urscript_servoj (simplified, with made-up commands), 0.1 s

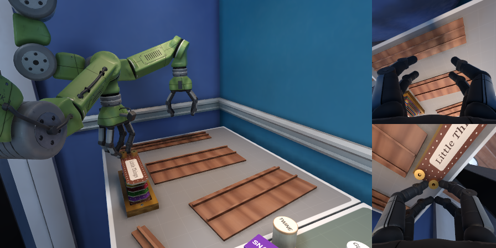R joints -62 -30 63 78 123 143 -34, 241 98 96, 0 0 -100, -77 -63 0, 19, tips 18 -18 147, 18 17 146, -18 7 143, -18 -8 143. L joints 12 -10 75 42 129 136 -83, 515 288 139, 0 0 -100, 94 -35 0, 67, tips 18 42 147, 18 -42 146, -18 -42 147, -18 42 147. Torso joints 755. Base. Camera 241 -589 386, 30 90 -31, 94 -33 -5
right: servoj([-1.0784, -0.5248, 1.0968, 1.3595, 2.1512, 2.5034, -0.5962])
right: rq_move(217)
right: set_thumb([0.018, -0.018, 0.147])
right: set_index([0.018, 0.017, 0.146])
right: set_middle([-0.018, 0.007, 0.143])
right: set_ring([-0.018, -0.008, 0.143])
left: servoj([0.2026, -0.1660, 1.3012, 0.7314, 2.2517, 2.3713, -1.4460])
left: rq_move(119)
left: set_thumb([0.018, 0.042, 0.147])
left: set_index([0.018, -0.042, 0.146])
left: set_middle([-0.018, -0.042, 0.147])
left: set_ring([-0.018, 0.042, 0.147])
set_torso([0.755])
set_base([0.000, 0.000, 0.0000])

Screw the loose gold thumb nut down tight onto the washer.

right: servoj([-1.0809, -0.5820, 1.1598, 1.3346, 2.1811, 2.4647, -0.8875])
right: rq_move(212)
right: set_thumb([0.018, -0.019, 0.147])
right: set_index([0.018, 0.018, 0.146])
right: set_middle([-0.018, 0.008, 0.143])
right: set_ring([-0.018, -0.010, 0.143])
left: rq_move(118)
left: set_thumb([0.019, 0.041, 0.147])
left: set_ring([-0.018, 0.042, 0.146])
set_base([0.000, 0.000, 0.0001])
